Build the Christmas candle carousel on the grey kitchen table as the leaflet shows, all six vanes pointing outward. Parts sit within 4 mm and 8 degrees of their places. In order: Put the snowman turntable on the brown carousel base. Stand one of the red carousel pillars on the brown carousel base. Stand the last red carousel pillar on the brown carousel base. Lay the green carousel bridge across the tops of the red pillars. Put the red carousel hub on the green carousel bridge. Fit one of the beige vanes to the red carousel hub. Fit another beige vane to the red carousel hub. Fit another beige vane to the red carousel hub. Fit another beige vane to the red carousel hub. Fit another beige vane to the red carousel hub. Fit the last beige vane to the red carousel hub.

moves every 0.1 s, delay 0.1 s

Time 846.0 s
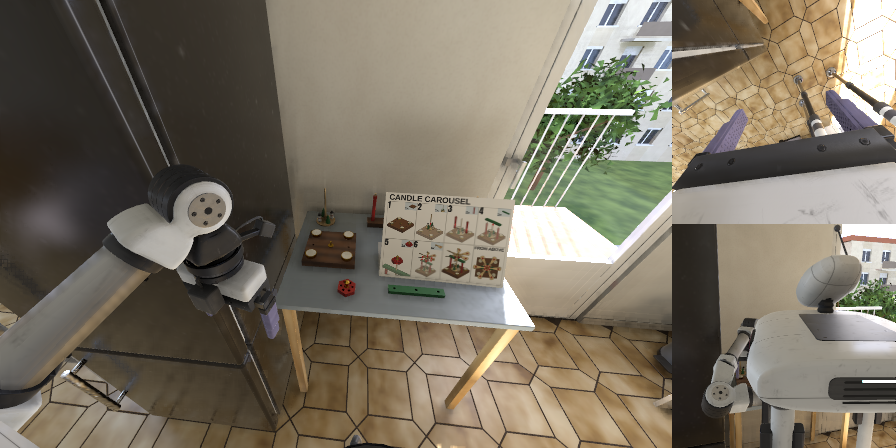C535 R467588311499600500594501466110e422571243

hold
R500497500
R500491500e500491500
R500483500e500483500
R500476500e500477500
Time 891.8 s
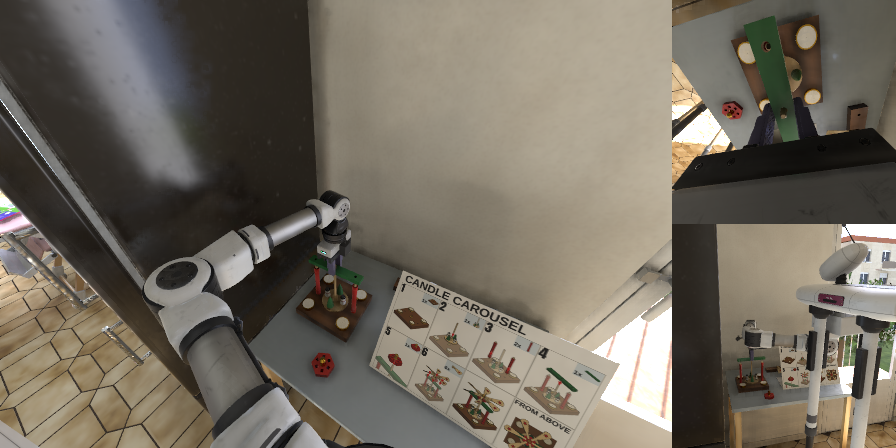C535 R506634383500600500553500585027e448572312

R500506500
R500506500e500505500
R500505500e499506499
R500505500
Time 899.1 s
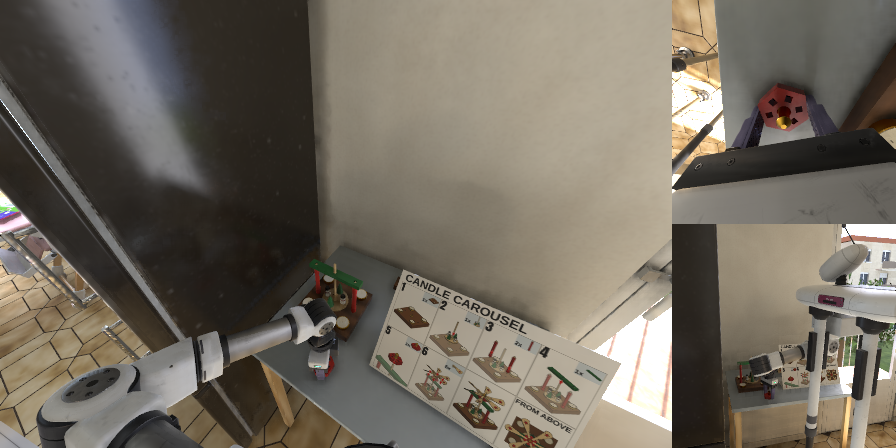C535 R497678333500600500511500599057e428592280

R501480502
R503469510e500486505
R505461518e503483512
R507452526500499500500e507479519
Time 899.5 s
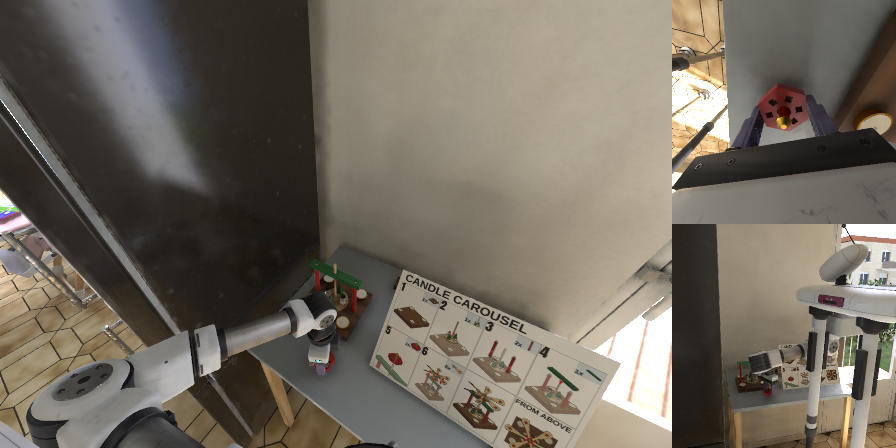C535 R497670335500600500511500599057e428588281

R509447531e509475523
R509443532500498500500
R507442531500497500500
R506442531
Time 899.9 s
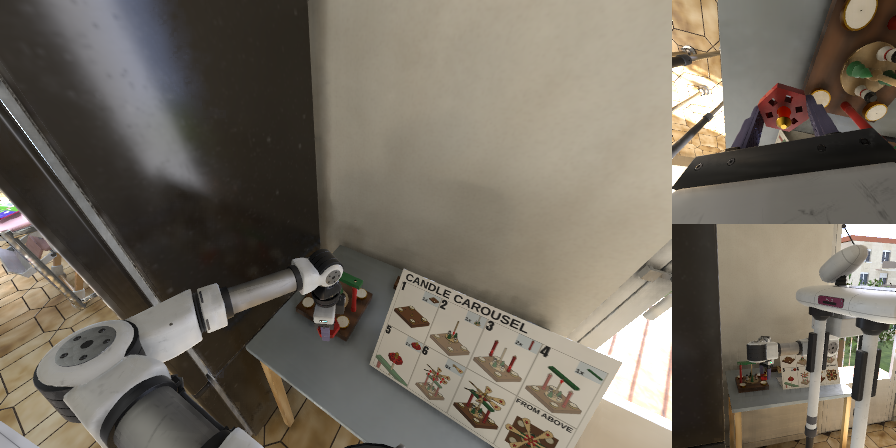C535 R501647347500600500509500600057e431576289

R505444533500498500500
R504453539500497500500
R504464545
R504480547
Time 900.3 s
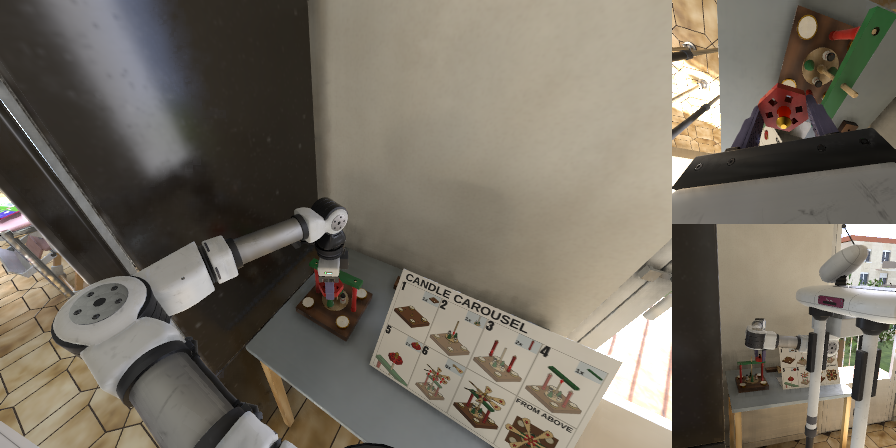C535 R503623361500600500505500600057e438565298

R504494544
R503504535501499501500
R502510525
R501513513
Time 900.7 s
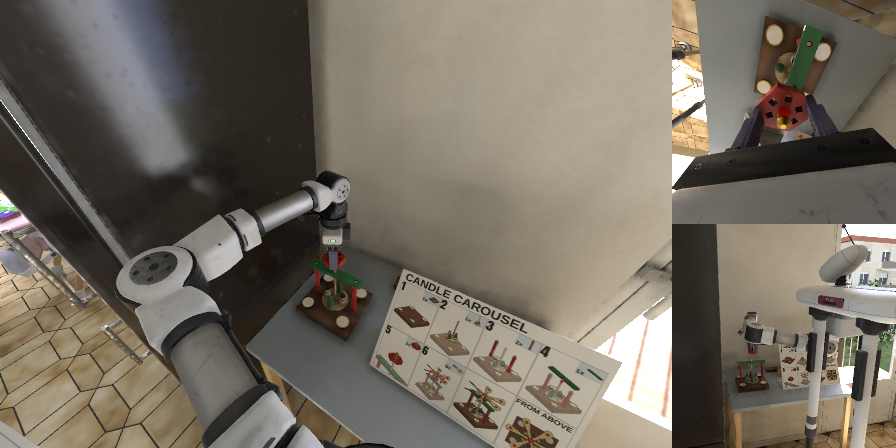C535 R505619379500600499504501600057e447563309

R501513504
R500509500
hold
hold
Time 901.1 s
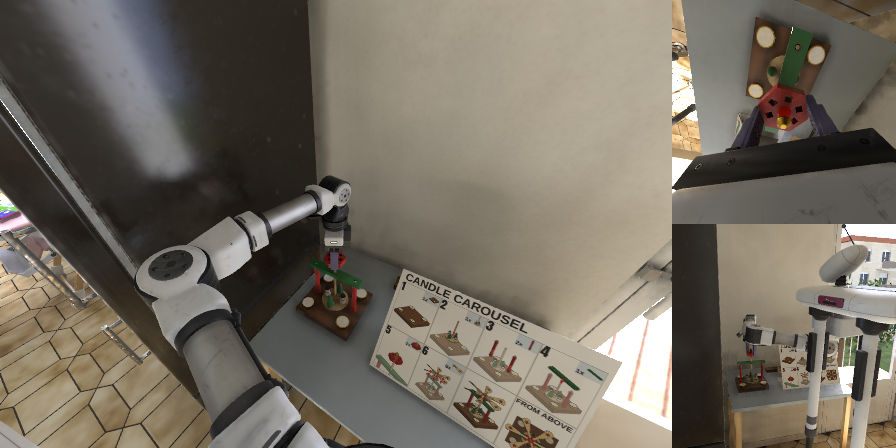C535 R506623383500600500504500600057e449566312

R499500500
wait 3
R500501500
R500502500
R500503499
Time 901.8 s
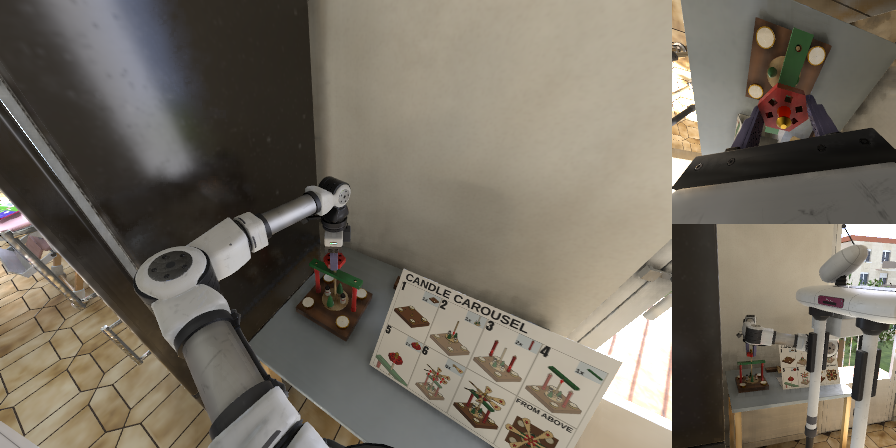C535 R506624383500600500504500600057e448566312

R500505499
R500506500
R500506500
R500500500
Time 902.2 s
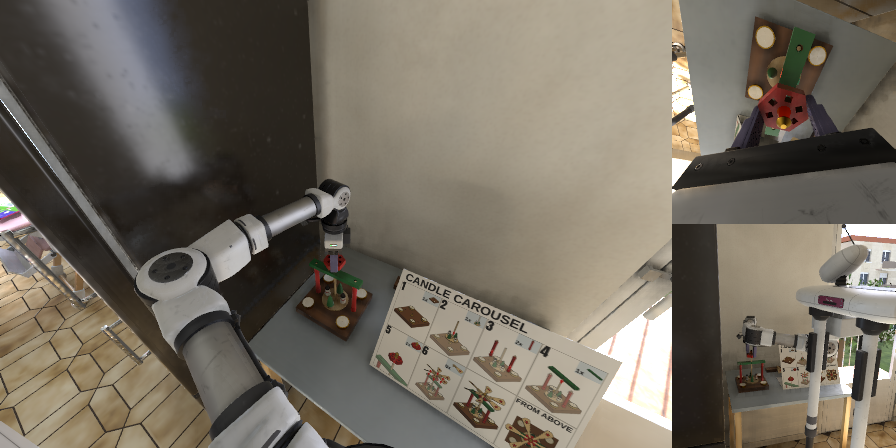C535 R506625383500600500504500600057e448567312

hold
hold
hold
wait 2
R500497500
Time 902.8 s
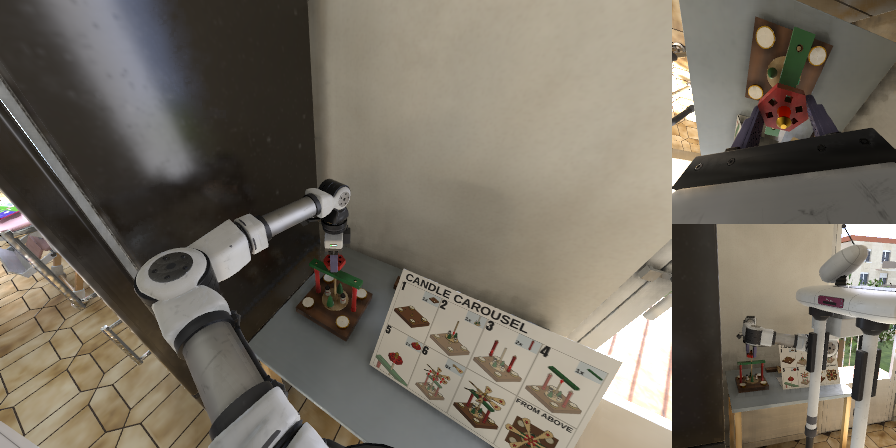C535 R506625383500600500504500600057e448567312

R500495500
R500496500
R500498500
hold
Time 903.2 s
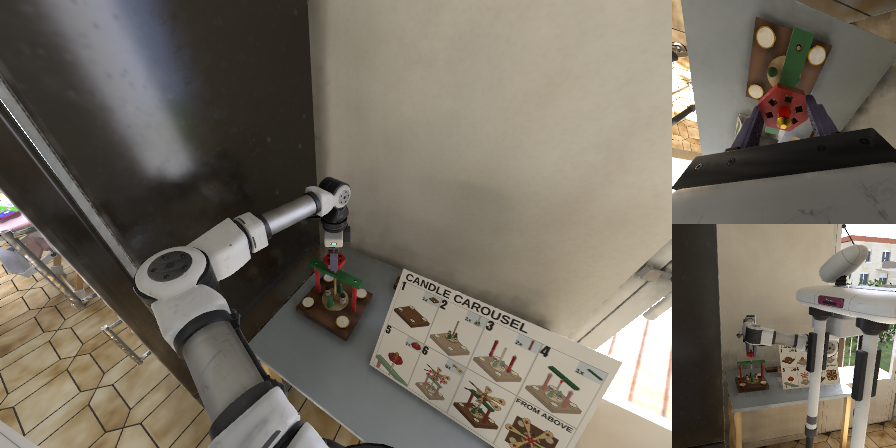C535 R506624383500600500504500600057e448566312

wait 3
R501501500
R501503500
R501505500
R500505500
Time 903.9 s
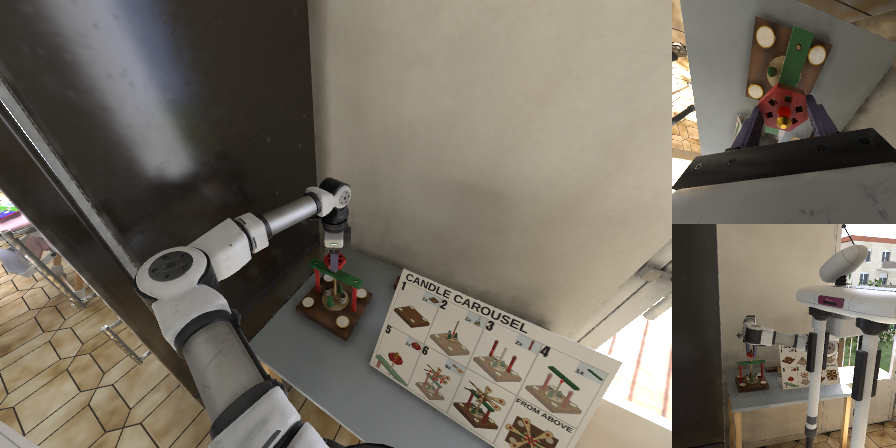C535 R506625383500600500504500600057e448566312

R500505500
R500506500
R500506500
R500506500
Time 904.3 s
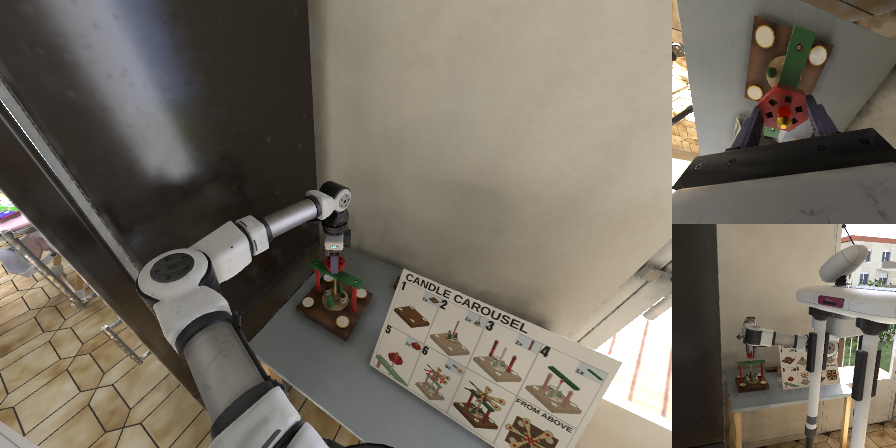C535 R506627383500600500504500600057e448567312

R500506500
R500505500
R500503500
hold
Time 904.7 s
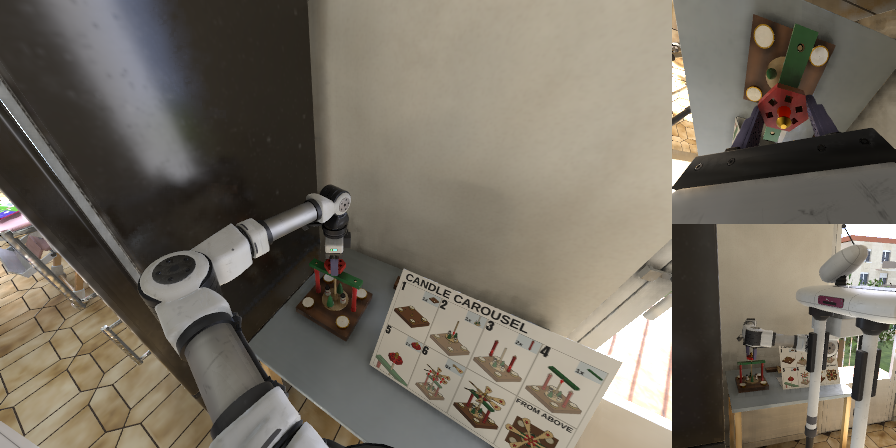C535 R506629383500600500504500600057e448569312

hold
R500501500500500500515
hold
hold
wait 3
